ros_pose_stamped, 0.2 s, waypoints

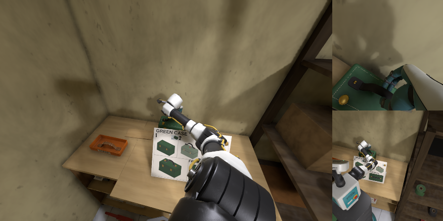R 408 -692 978, 0 3 -100, 36 -93 -3, 19, tips 15 30 124, 24 63 125, 6 64 126, -10 43 56, -22 42 51. Base. Head -54 37. Camera 41 -78 1568, 47 -65 -60, -81 -58 0
pose: {position: {x: 0.4078, y: -0.6923, z: 0.9782}, orientation: {x: -0.983, y: -0.185, z: -0.002, w: 0.016}}
gripper: {position: 0.0187}
thumb: {thumb_x: 0.0148, thumb_y: 0.0296, thumb_z: 0.1243}
index: {index_x: 0.0243, index_y: 0.0628, index_z: 0.1253}
middle: {middle_x: 0.0062, middle_y: 0.0637, middle_z: 0.1258}
ring: {ring_x: -0.0099, ring_y: 0.0430, ring_z: 0.0557}
little: {little_x: -0.0220, little_y: 0.0417, little_z: 0.0506}
base: {forward: 0.0000, left: 0.0000, turn_left: 0.000}
head: {pan: -0.951, tilt: 0.641}

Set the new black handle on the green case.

pose: {position: {x: 0.4085, y: -0.6922, z: 0.9786}, orientation: {x: -0.983, y: -0.184, z: -0.002, w: 0.016}}
gripper: {position: 0.0382}
thumb: {thumb_x: 0.0148, thumb_y: 0.0189, thumb_z: 0.1243}
index: {index_x: 0.0243, index_y: 0.0739, index_z: 0.1253}
middle: {middle_x: 0.0062, middle_y: 0.0743, middle_z: 0.1258}
ring: {ring_x: -0.0099, ring_y: 0.0415, ring_z: 0.0587}
little: {little_x: -0.0220, little_y: 0.0407, little_z: 0.0531}
